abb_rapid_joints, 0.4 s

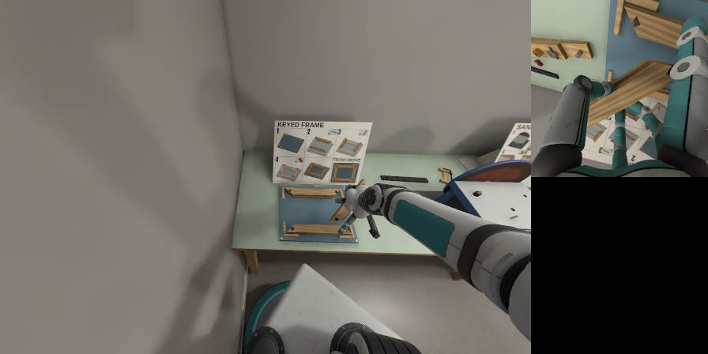R joints -26 -8 141 -2 19 -59, 448 186 149, 43 20 -88, 1 97 22, 32, tips 0 -25 146, 108 -35 134, 13 20 146, -13 20 145, -105 -34 136. Torso joints 617. Base. Camera -1 233 735, 47 37 -80, 62 -78 0
MoveAbsJ [-25.9,-8.0,141.2,-1.9,18.6,-58.8], vmax, fine, tool0;
g_MoveTo 32.2;
Set_thumb [0.0,-25.4,145.8];
Set_index [107.9,-35.3,133.6];
Set_middle [12.7,19.7,145.5];
Set_ring [-12.8,19.7,145.4];
Set_little [-105.0,-34.1,136.2];
Set_torso [617.0];
Set_base [0.0,0.0,0.0];

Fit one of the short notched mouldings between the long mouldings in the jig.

MoveAbsJ [-40.8,-2.3,134.4,-0.8,27.0,-67.0], vmax, fine, tool0;
g_MoveTo 17.4;
Set_thumb [0.0,-13.7,139.9];
Set_index [108.2,-35.4,133.9];
Set_middle [10.1,11.7,142.2];
Set_ring [-9.9,11.9,142.3];
Set_little [-106.8,-34.8,135.1];
Set_base [0.0,0.1,0.0];
